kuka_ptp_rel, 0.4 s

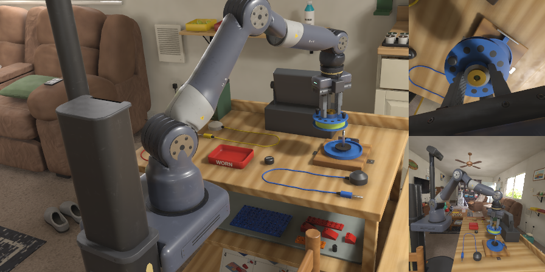R joints 23 50 58 0 72 -76, 583 -226 157, 0 1 -100, 79 -61 0, 39. Torso joints 552. Base. Camera -747 -672 751, 74 52 -43, 54 -84 -9

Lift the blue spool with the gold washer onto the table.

PTP_REL {A1 -7.33, A2 -3.14, A3 10.83, A4 -0.26, A5 -7.86, A6 18.05}
GRIP(29.2)
